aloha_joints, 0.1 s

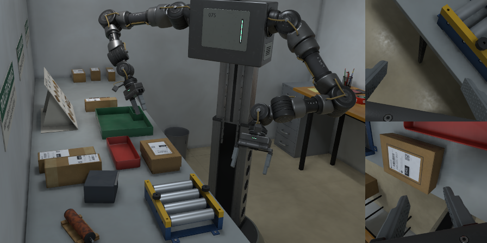R joints 42 83 -90 127 -25 -7 -48, 292 -332 1003, 18 54 -82, -25 -78 -57, 50. L joints 23 45 -53 114 -36 -67 -84, 485 274 952, 58 3 -82, 0 -100 -4, 110. Torso joints 945. Base. Camera 1661 596 1570, -83 -43 -35, -47 88 4
[0.393, 0.785, -0.918, 1.992, -0.629, -1.168, -1.469, 1.00, 0.726, 1.452, -1.565, 2.220, -0.434, -0.116, -0.843, 0.46, 0.945, 0.000, 0.000, 0.000]

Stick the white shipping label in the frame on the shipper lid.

[0.393, 0.786, -0.918, 1.992, -0.629, -1.168, -1.469, 1.00, 0.727, 1.456, -1.564, 2.220, -0.436, -0.112, -0.843, 0.82, 0.945, 0.000, 0.000, 0.000]
